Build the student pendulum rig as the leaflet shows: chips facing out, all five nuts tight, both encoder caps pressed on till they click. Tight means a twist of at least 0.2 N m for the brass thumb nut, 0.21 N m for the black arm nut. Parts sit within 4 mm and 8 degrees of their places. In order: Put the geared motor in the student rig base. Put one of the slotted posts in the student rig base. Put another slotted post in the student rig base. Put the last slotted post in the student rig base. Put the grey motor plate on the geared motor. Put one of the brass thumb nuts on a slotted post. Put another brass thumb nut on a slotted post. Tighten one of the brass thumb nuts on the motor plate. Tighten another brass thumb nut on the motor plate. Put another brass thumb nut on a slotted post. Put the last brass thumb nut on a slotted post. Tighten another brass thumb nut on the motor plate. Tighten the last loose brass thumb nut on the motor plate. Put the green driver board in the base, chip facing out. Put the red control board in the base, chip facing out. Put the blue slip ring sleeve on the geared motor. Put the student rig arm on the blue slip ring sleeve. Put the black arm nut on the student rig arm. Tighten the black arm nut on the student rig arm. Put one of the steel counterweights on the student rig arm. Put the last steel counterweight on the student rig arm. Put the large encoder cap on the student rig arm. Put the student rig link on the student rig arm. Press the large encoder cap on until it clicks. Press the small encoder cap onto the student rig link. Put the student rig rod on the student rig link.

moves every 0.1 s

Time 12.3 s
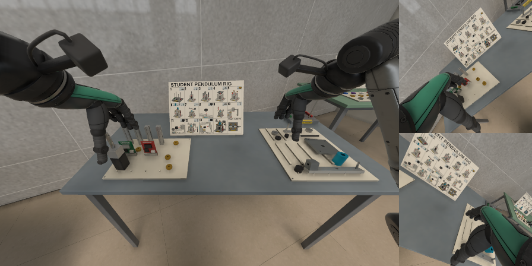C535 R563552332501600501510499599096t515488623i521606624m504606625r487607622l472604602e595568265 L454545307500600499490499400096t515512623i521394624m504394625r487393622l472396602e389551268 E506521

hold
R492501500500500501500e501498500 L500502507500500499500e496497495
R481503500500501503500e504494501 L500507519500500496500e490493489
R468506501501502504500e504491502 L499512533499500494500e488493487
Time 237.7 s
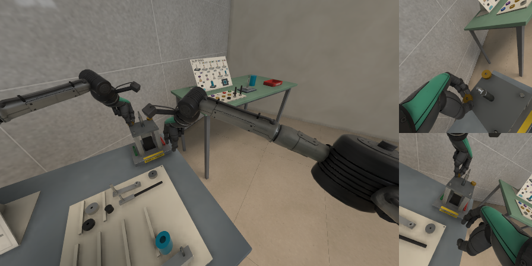C535 R472578344484598492453500588035t515522624i524572626m506571625r490540566l479539559e564545284 L421573375500600499522499402015t519468623i523438625m506437625r490459557l478459552e392528273 E506521

L501499500500507500500t498467484l500499499
L501499499500513500500
L501499499500515500500r500498499
L501499500500513500500
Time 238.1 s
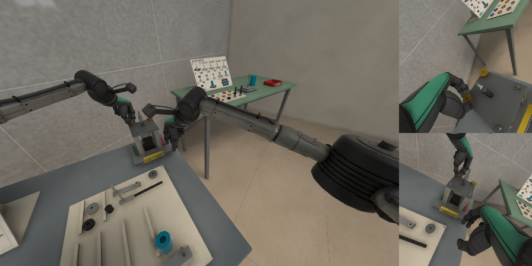C535 R472578344484598492453500588035t515522624i524572626m506571625r490540566l479539559e564545284 L421573375500600499508499400014t520467623i523438625m506438625r490458556l478458551e391529272 E506521

L501499499500508500500t495467484m499515492
hold
hold
Lt493468484m500514493
hold
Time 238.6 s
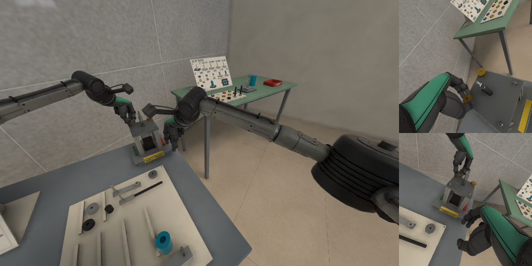C535 R472578344484598492453500588035t515522624i524572626m506571625r490540566l479539559e564545284 L421573375500600499501499400014t521467623i523438625m505439624r490457556l478458551e391530272 E506521

L502499499500502500500t492468484
L503499499500504500500
Lt491468484m500515493
hold
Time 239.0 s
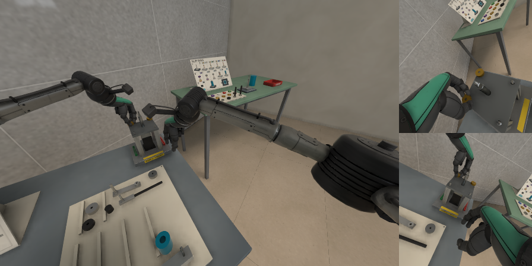C535 R472578344484598492453500588035t515522624i524572626m506571625r490540566l479539559e564545284 L422573375500600499498499400013t518466623i523441624m505436625r490457556l478458551e391530272 E506521

Lt493469485i498513495m500519492
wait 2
L499499500
L499499500500502500500i498511495m502520490
L500499500500504500500
L501499500500504499500
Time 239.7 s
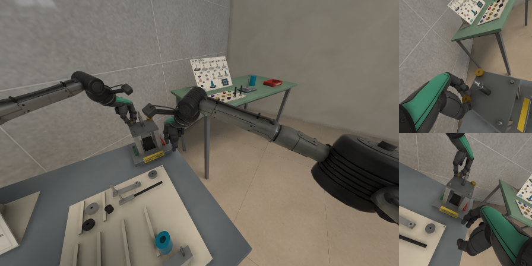C535 R472578344484598492453500588035t515522624i524572626m506571625r490540566l479539559e564545284 L422573375500600499496499400013t517467623i524443624m507436625r490457556l478458551e391530272 E506521

Lt492468484i497510496m498519491
Lt496469485i499504499
Li500499501m497520491
Lt500471486i499503498
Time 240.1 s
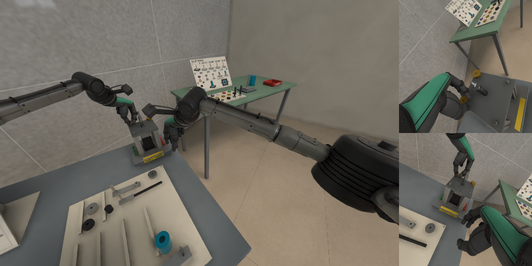C535 R472578344484598492453500588035t515522624i524572626m506571625r490540566l479539559e564545284 L423573375501600499494499400007t511465623i522450621m507435625r490457556l478458551e390530272 E506521

Lt499485495i499502499m499511496
Lt499500500i500501500m499500500
Lt499501500i500499501m499499500
Lt499501499i501497500m499498499
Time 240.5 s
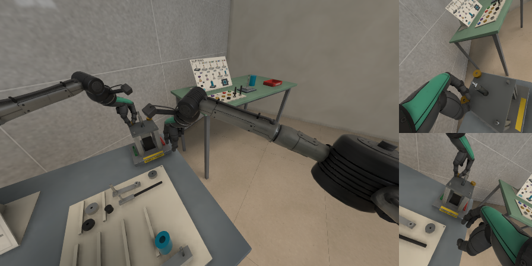C535 R472578344484598492453500588035t515522624i524572626m506571625r490540566l479539559e564545284 L423573375501600499493499400010t512468623i522452621m507434626r490457556l478458551e390530272 E506521

Lt499501499i500496500m499498499
Lt499501500i501495501m499498500
Lt500509500i502483504m500493500r500502503l501502502
Lt502511501i502476505m500495500r500501503l500501503
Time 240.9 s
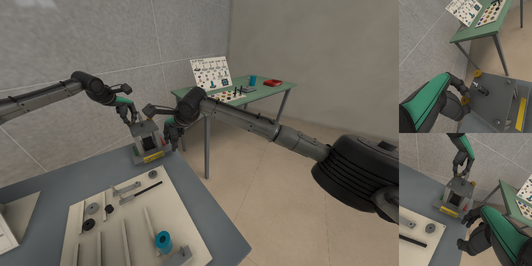C535 R472578345484598492453500588035t515522624i524572626m506571625r490540566l479539559e564545284 L423573375501600499493499400017t512471623i522449620m506430625r490457557l478459551e390530272 E506521

Lt502508501i502472506m500498500r500502506l500502506
Lt502503501i500487502r500500504l500500504
Li500499500r500500502l500500502
Lt501499500i500504500r500500502l501500502
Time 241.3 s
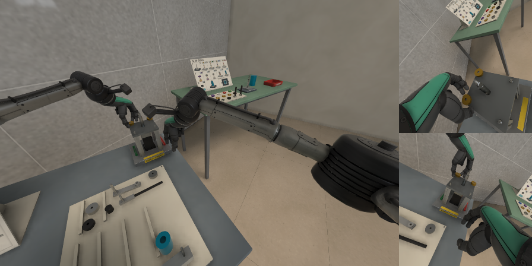C535 R472578344484598492453500588035t515522624i524572626m506571625r490540566l479539559e564545284 L422573375501600499494499400038t514479624i524425625m506428625r490459562l478460557e391530272 E506521

L500499499500496500500t501498500i500504500m500501500r500501504l501501503
L498499500500489500500t501496500i500499500m500502500
L497499500500483501500t501489499i499502500m500505499r500501500l500500499e502495501
L497499500500481501500t500499500i500501500m500501500r500500501l500500501
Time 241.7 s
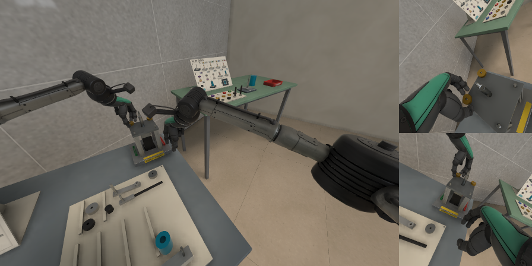C535 R472578344484598492453500588035t515522624i524572626m506571625r490540566l479539559e564545284 L421573375500600499508499400030t515474624i524427625m506430625r490460565l479461559e391529272 E506521

L499500499500478500500t500503500i500502500m500499500r500500501l500500501
L500500500499472500500
L500500500499477500500e510493508
hold
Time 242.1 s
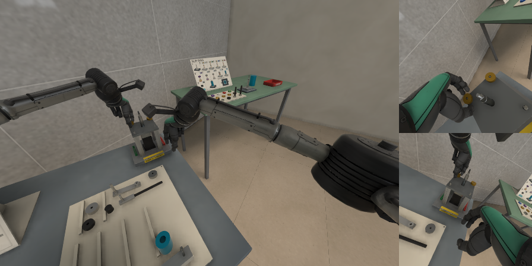C535 R472578344484598492453500588035t515522624i524572626m506571625r490540566l479539559e564545284 L421573375501600499541498409033t515477624i524429625m506429625r490460566l478461560e394527275 E506521

L500499500500500500500
hold
hold
hold
Lt500498500i500502500m500502500
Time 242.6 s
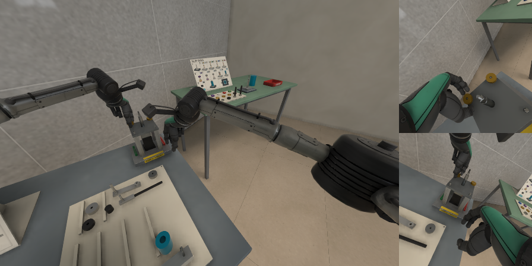C535 R472578344484598492453500588035t515522624i524572626m506571625r490540566l479539559e564545284 L421573375501600499541498409033t515477624i524429625m506429625r490460566l478461560e394527275 E506521

L500500499500501501500t500496500i500504500m500505500
Li500504500
L500499500500501500500t500497500i500504500m500505500
Lt500497500i500504500m500505500
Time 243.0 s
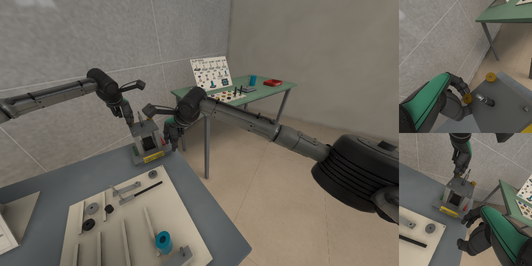C535 R472578344484598492453500588035t515522624i524572626m506571625r490540566l479539559e564545284 L421573375500600498540499408024t515473624i524434625m506434625r490460566l478461560e394527275 E506521

Li500504500m500499500
Lt500497500i500504500m500499499
Lt500497500i500504500
L501500499500501500500t500496500i500499500
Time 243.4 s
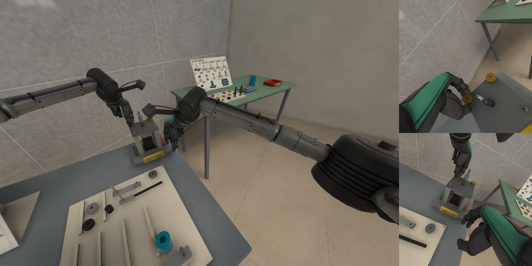C535 R472578344484598492453500588035t515522624i524572626m506571625r490540566l479539559e564545284 L421573375500600499540499408020t515471624i524437626m506434625r490460566l478461560e394527275 E506521

L500500499500508500500t500495499i499503499m500503500l500500499
L500500500500515500500t502483494i498510496m499509497r500500497l500500497
L500499500500517500500t503475490i498515495m499514495l501500497
L500499500500516500500r500500497
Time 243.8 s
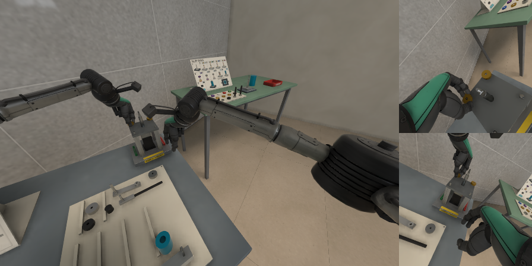C535 R472578344484598492453500588035t515522624i524572626m506571625r490540566l479539559e564545284 L421573375500600498521498402016t517468624i524438625m506437624r490460564l479461557e393528273 E506521

L500499500501515500500t501475490i498514495r500500497l501499497
L500499500501515499500t500472488i497516494m500512495
L501499499500516499500t499468485i497518493m500513494r500500497
L501499499500516500500t498465483i497520492m500515493r500500497l500500498
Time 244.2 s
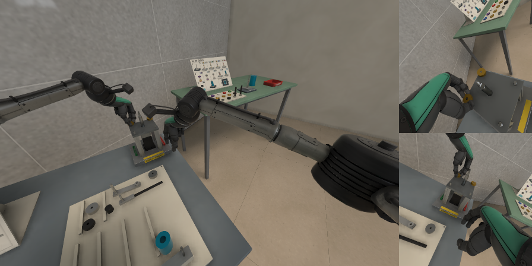C535 R472578344484598492453500588035t515522624i524572626m506571625r490540566l479539559e564545284 L421573375500600498498498400014t521467623i523437625m505438624r490460560l479460554e391530272 E506521

L501499500500516500500l500500498
L502498499500515500500t496466483r500499497l500500498
L502498499501510500500t494466484i498521492m500513494l500499498
hold
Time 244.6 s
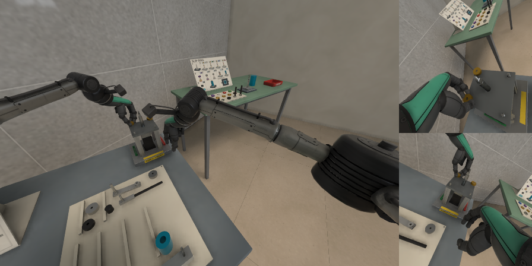C535 R472578344484598492453500588035t515522624i524572626m506571625r490540566l479539559e564545284 L421573375500600499482499402013t523467623i523438625m505439624r490459557l479459552e391531271 E506521

Lt492467484r499499499
hold
Lt491467484i497518493m501515493r500499499l500499499
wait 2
Lt491467483i497516493m500516492r500499500
hold
Lt490467483
hold
Lt489467483
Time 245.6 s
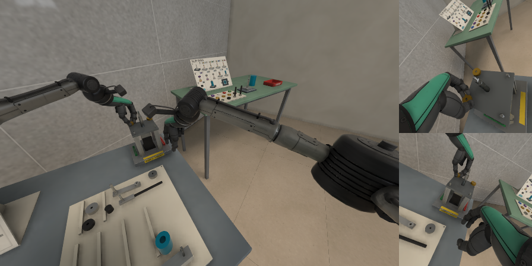C535 R472578344484598492453500588035t515522624i524572626m506571625r490540566l479539559e564545284 L421573375500600499482499402013t520467624i523440625m506437625r490457556l478458550e390531271 E506521

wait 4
Lt496480492i499509496m500510495
Lt498496499i500502499m500502499
Lt500501500i500499500m500499500
Lt499501500i499499500m500498500
Lt499501500i499499500m500498500
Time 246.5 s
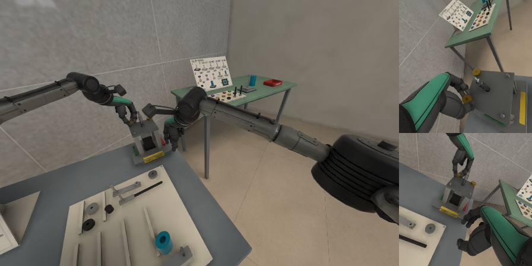C535 R472578344484598492453500588035t515522624i524572626m506571625r490540566l479539559e564545284 L421573375500600499482499402018t522469624i524438625m505435625r490457556l478458550e390531271 E506521

Lt499502500i500498500m500498500
Lt497508500i500492500m500493500r500501502l500501502
Lt494511500i500490500m501492500r500503504l500501503
Lt495508500i500493500m501495500r500502506l501502506
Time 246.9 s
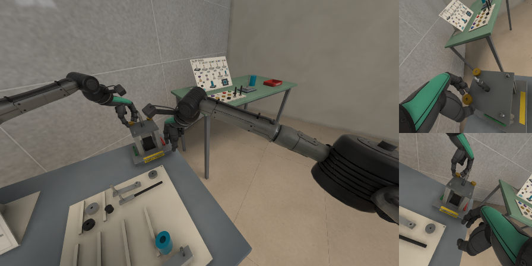C535 R472578344484598492453500588035t515522624i524572626m506571625r490540566l479539559e564545284 L421573375500600499481499402034t517478624i524429625m506427625r490459559l478459553e390531272 E506521

Lt497503500m501499500r500501504l500501503
L500500500500497500500t499499500i500501500m500502500
L500500499499491500500t499498500r500500502l501501503
L500500499499486500500e501494500
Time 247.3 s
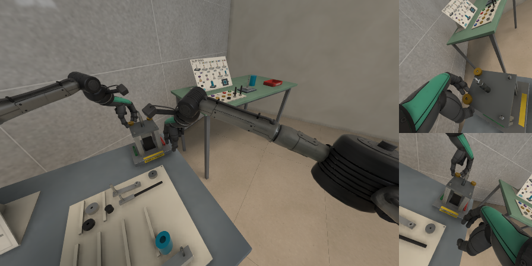C535 R472578344484598492453500588035t515522624i524572626m506571625r490540566l479539559e564545284 L421573375500600498490498401034t515478624i524429625m506429625r490460563l479461557e390531272 E506521

L500499500500484500500r500500502
L501499500500483500500r500500502l500500502
L501500499500483500500r500500502
L500500499499480501500
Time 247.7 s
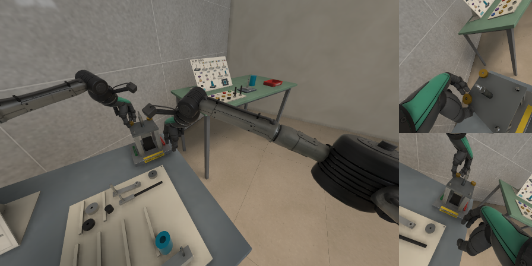C535 R472578344484598492453500588035t515522624i524572626m506571625r490540566l479539559e564545284 L421573375500600498515498401033t515478624i524429625m506429625r490460566l479461560e391529272 E506521

L500500499499473501500
L501499500500472501500
hold
L500499500500498500500
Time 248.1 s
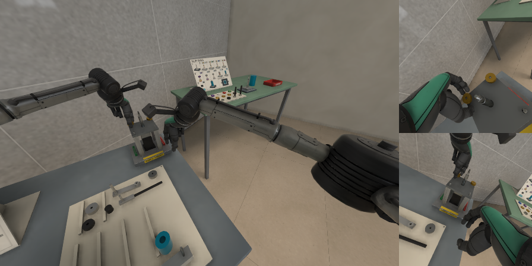C535 R472578344484598492453500588035t515522624i524572626m506571625r490540566l479539559e564545284 L421573375500600498543499410033t515478624i524429625m506429625r490460566l479461560e395528275 E506521

hold
hold
hold
L499500500m500501500
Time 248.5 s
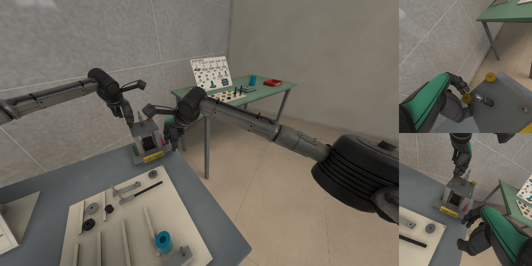C535 R472578344484598492453500588035t515522624i524572626m506571625r490540566l479539559e564545284 L421573375500600498541498409033t515478624i524429625m506429625r490460566l479461560e394528275 E506521

L498500500500501500500t500496500i500503500m500504500
L498499500
L499499500500501500500t500496500i500503500m500504500
L500499500500501500500t500497500i500503500m500504500
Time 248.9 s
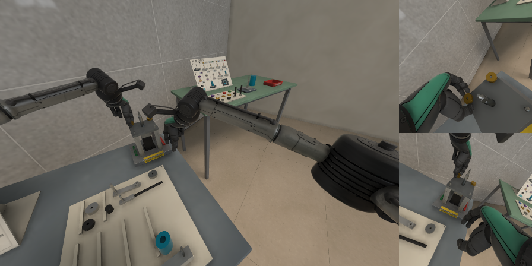C535 R472578344484598492453500588035t515522624i524572626m506571625r490540566l479539559e564545284 L421573375500600498540498408025t515474624i524433625m506434625r490460566l479461560e394528275 E506521

L500500499500503500500t500497500i500503500m500504500e498496497
L500500499500509500500t500497500i500503500m500504500
L500499500500516500500t500497500i500503500m500499500
L500499500500517499500t500496500i500498500
